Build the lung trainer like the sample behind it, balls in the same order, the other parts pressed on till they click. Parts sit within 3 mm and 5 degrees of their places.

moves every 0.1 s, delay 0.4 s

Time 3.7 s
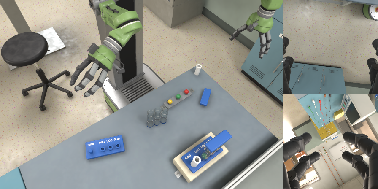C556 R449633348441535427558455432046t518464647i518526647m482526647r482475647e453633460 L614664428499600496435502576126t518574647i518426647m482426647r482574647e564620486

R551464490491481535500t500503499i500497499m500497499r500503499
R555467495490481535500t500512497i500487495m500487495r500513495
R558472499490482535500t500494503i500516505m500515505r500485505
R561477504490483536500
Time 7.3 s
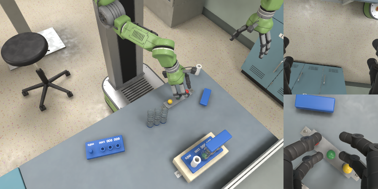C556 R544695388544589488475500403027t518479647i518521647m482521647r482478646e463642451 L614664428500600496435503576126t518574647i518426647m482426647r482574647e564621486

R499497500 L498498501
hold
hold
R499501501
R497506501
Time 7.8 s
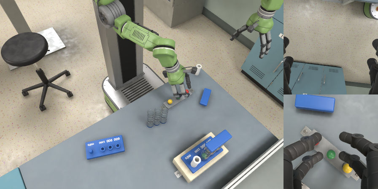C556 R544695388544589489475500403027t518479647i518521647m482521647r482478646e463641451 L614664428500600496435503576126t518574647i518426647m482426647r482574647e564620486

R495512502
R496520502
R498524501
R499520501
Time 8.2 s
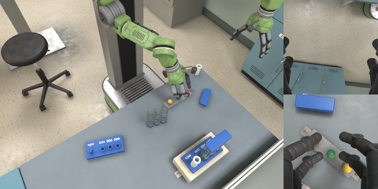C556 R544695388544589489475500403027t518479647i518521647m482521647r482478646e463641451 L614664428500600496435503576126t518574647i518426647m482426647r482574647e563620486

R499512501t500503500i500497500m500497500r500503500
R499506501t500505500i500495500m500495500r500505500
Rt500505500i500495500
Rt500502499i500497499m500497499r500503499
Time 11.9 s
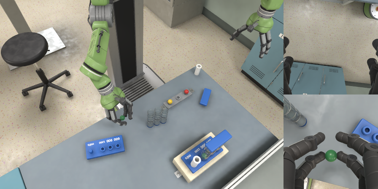C556 R475694347536587467432501427016t518484647i518516647m482517647r482483647e452642445 L614664428500600496435503576126t518574647i518426647m482426647r482574647e564620486

R477507469499506500500
R485508480m500492497r500507497
R492507491
R498502497
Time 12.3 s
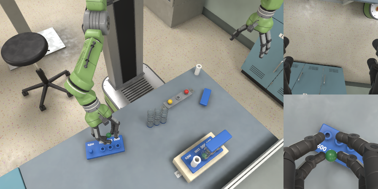C556 R464695331532587463424501435016t518484647i518516647m482517647r482483647e450639433 L614664428500600496435503576126t518574647i518426647m482426647r482574647e564620486

R500500501500501500500
hold
hold
Rm500492497r500508498
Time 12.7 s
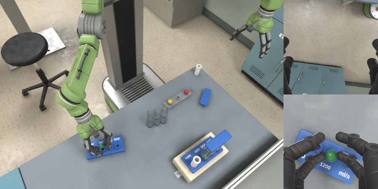C556 R458699323531587461422501438016t518484647i518516647m482517647r482483647e448636424 L614664428500600496435503576126t518574647i518426647m482426647r482574647e563620486

R500500500
R501505500
R502510500
R501510501r500509497
R500507501t500496500i500504500m500496498r500505497
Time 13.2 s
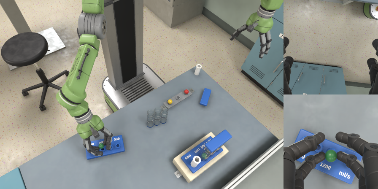C556 R458699323531587461421501439016t518484647i518516647m482517647r482483646e448636424 L614664428500600496435503576126t518574647i518426647m482426647r482574647e564620486

R500503501t500495500i500506500m500499498r500502498
R500501501m500499498r500501498
Rm500500498r500500498
Rt500499500m500500499r500500499
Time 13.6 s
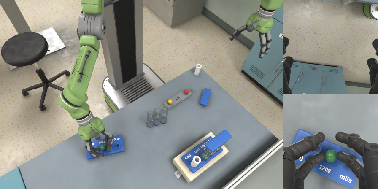C556 R459702323531587461421501439016t518484647i518516647m482516647r482483647e448636423 L614664428500600496435503576126t518574647i518426647m482426647r482574647e564620486

Rm500501500r500499500
hold
Rm500502501r500498501
Rm500502501r500498501
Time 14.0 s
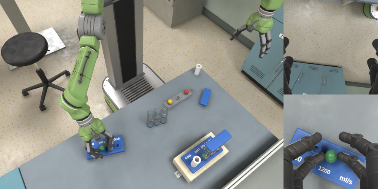C556 R459704323531587461421501439026t518479647i518521647m482518645r482482645e448635423 L614664428500600496435503576126t518574647i518426647m482426647r482574647e564620486

Rm500503501r500497501
R501498502m500502501
hold
hold
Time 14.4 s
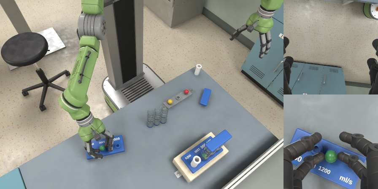C556 R459704323531587461421501439027t518479647i518522647m482519645r482481645e448635423 L614664428500600496435503576126t518574647i518426647m482426647r482574647e564620486

hold
R498492504
R497485510
R503480521
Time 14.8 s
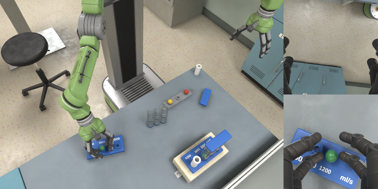C556 R459703323531587461421501439027t518479647i518522647m482521647r482479646e448636423 L614664428500600496435503576126t518574647i518426647m482426647r482574647e564620486

R512479533500499500500
R523484540500495500500
R530490542500491501500
R534497542500489501500
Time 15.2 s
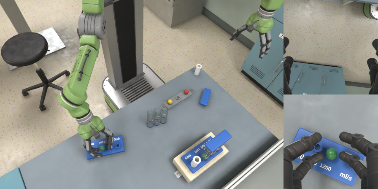C556 R458701324531587461421501439027t518479647i518522647m482522647r482479646e448636425 L614664428500600496435503576126t518574647i518426647m482426647r482574647e564620486

R536500541501488500500
R536501541501488500500
R536500541500487500500
R536501541500487500500
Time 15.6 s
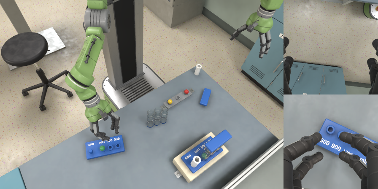C556 R466694339532587463425500434027t518479647i518522647m482522647r482479646e451641440 L614664428500600496435503576126t518574647i518426647m482426647r482574647e564620486

R536500540501488500500
R538501538501488500500
R540501536501488500500
R543501532501488499500
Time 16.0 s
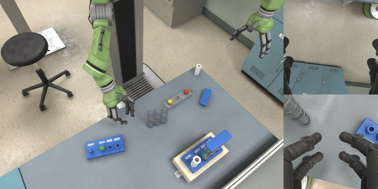C556 R482694356537587469437499422027t518479647i518522647m482522647r482479646e453643453 L614664428500600496435503576126t518574647i518426647m482426647r482574647e564620486

R545501529501488499500
R547500526500487500500
R548500523500487500500
R550500520501488499500
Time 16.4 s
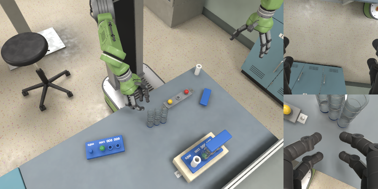C556 R498695373541588476452499412027t518479647i518522647m482522647r482479646e453643462 L614664428500600496435503576126t518574647i518426647m482426647r482574647e564620486

R551501518501488500500
R552501517500488500500
R551501516500488500500
R548502515501489499500
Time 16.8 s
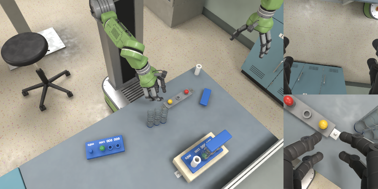C556 R518695384544588484468499405027t518479647i518522647m482522647r482479646e453643462 L614664428500600496435503576126t518574647i518426647m482426647r482574647e564620486

R543504514501491499500
R530507510500495500500
R517508506500498500500
R506505503
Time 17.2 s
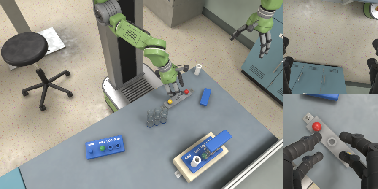C556 R539696391545589492485499401027t518479647i518522647m482522647r482479646e459642454 L614664428500600496435503576126t518574647i518426647m482426647r482574647e564620486

hold
hold
hold
R499500500
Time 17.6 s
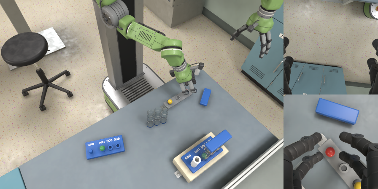C556 R553699396545589496493499400027t518479647i518522647m482522647r482479646e466641450 L614664428500600496435503576126t518574647i518426647m482426647r482574647e563620486

R499504500
R498512500
R498516501
R498515501
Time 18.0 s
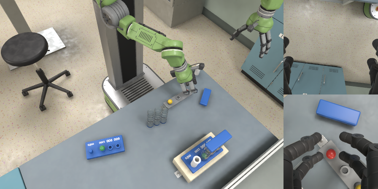C556 R553699396546589497493500400027t518479647i518522647m482522647r482479646e467641449 L614664428500600496435503576126t518574647i518426647m482426647r482574647e564620486

R499510500t500505500i500495500m500495500r500504500
R499504500
R499501501i500495500m500495500r500504500
Rt500502499i500496499m500497499
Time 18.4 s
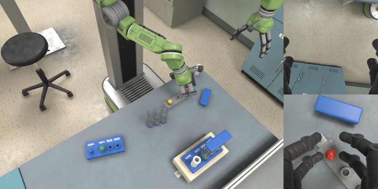C556 R553703396546589497493500400027t518479647i518522647m482522647r482479646e467641449 L614664428500600496435503576126t518574647i518426647m482426647r482574647e564620486

Rt500505498i500492497m500492497r500508498
Rt500501500i500499500m500498500r500503500
Rt500499501i500501501
Rt500498501r500503500
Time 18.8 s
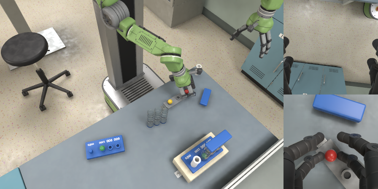C556 R553706396546589497493500400019t518483647i518517647m482518647r482481646e467642449 L614664428500600496435503576126t518574647i518426647m482426647r482574647e564620486

hold
R499500500i500501500
Rr500504499
Rm500497499
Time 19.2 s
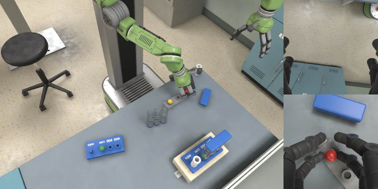C556 R553706396546589497493500400013t518485646i518514646m482517647r482482647e467642449 L614664428500600496435503576126t518574647i518426647m482426647r482574647e564620486

R499500500r500505499
hold
R498498500
R495492500m500497499r500506498
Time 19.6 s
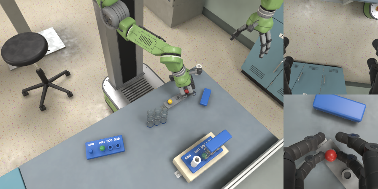C556 R553706396546589497493500400016t518484647i518516647m482517647r482482647e467642449 L614664428500600496435503576126t518574647i518426647m482426647r482574647e564620486

R490483500
R481472499
R471465498500502499500m500496499
R461466493500503499500m500495499r500505498
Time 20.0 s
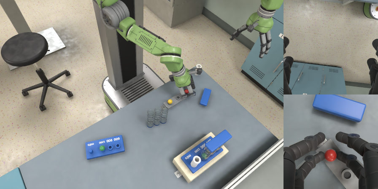C556 R553706396546589497493500400016t518484647i518516647m482517647r482482647e467642449 L614664428500600496435503576126t518574647i518426647m482426647r482574647e564620486

R454471488500504500500
R451479483500504500500r500506498
R449485480500504500500m500494498
R448490477500504500500
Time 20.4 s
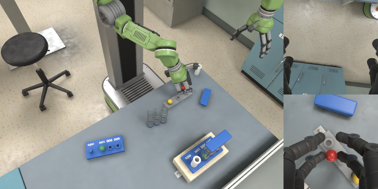C556 R545696395546589496492499400016t518484647i518516647m482518647r482483647e462641453 L614664428500600496435503576126t518574647i518426647m482426647r482574647e564620486

R450492475500504500500m500493498
R451494472500504500500
R453494469500504500500m500493498
R456494465500504500500
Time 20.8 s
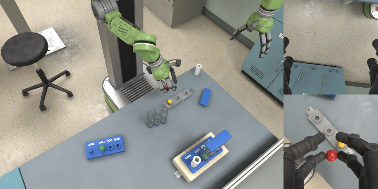C556 R525686388547588493486499401016t518484647i518516647m482518647r482484647e455641458 L614664428500600496435503576126t518574647i518426647m482426647r482574647e564620486

R459493460500504500500m500492497
R462494457500504500500
R465494456500505500500e498497462 Le501499499
R467494455499505500500
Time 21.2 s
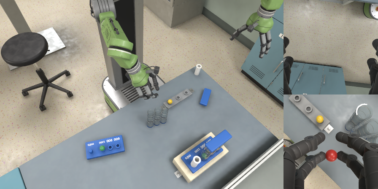C556 R505684377547588491481500402016t518484647i518516647m482517647r482484647e454640456 L614664428500600496435503576126t518574647i518426647m482426647r482574647e564620486

R468494454499504501500
R468495454499504501500m500492497
R469499455499505500500
R470509457499505500500r500507498
